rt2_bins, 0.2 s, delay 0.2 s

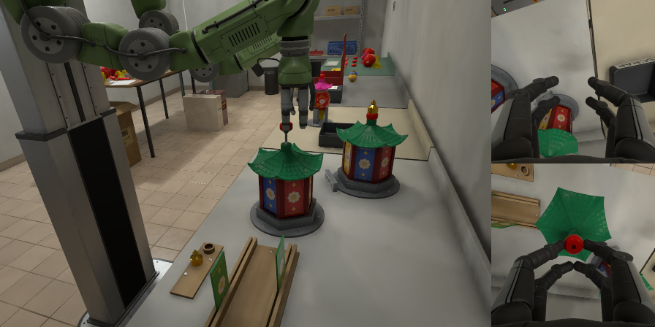R 574 -13 243, 0 0 -100, -20 98 0, 24, tips 18 -19 147, 18 21 147, -18 7 142, -18 -7 142. L 534 325 180, 7 -2 -100, 26 97 0, 44, tips 18 30 147, 18 -30 146, -18 -30 147, -18 30 147. Base. Camera 704 -679 473, -32 84 -43, 94 33 -6

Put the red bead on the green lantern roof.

0 128 128 125 128 128 128 236 128 128 128 128 128 128 128 128 128 128 128 128 128 128 128 128 128 128 166 128 128 128 128 128 128 128 128 128 128 128 128 128 128 128
